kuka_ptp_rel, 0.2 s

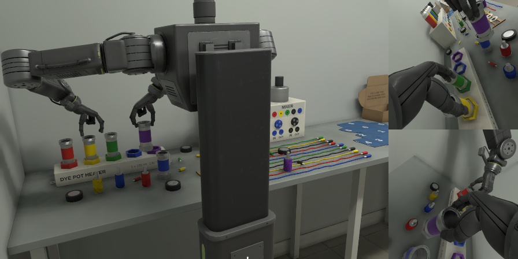R joints 67 13 -87 120 48 -68 36, 323 135 235, 0 0 -100, 31 95 0, 45, tips 13 11 104, 20 68 105, 6 68 106, -8 35 47, -18 35 43. L joints 81 75 -100 100 120 -52 -68, 449 313 202, 1 0 -100, -24 97 0, 62, tips 12 -1 105, 20 -77 106, 5 -76 105, -8 -34 55, -18 -33 50. Torso joints 898. Base. Camera -825 452 528, 88 -40 -27, -43 -90 -4

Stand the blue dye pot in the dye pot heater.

R: PTP_REL {A1 0.27, A2 3.13, A3 0.74, A4 -2.30, A5 -1.72, A6 0.09, A7 3.23}
R: GRIP(29.7)
L: PTP_REL {A1 -0.48, A2 -1.83, A3 -1.38, A4 6.18, A5 -4.16, A6 2.50, A7 3.14}
